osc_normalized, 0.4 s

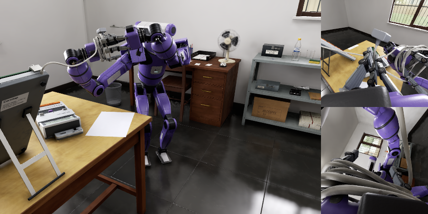R 472 -340 1166, -6 98 19, -1 19 -98, 100. L 629 -403 1198, -17 -96 -23, -95 9 30, 2. Camera 1815 -473 1376, -88 26 -40, 28 96 1

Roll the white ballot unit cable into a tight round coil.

[-0.012, 0.007, -0.046, -0.030, -0.030, -0.007, -0.69, -0.210, -0.013, 0.160, 0.013, -0.450, -0.122, 1.00]
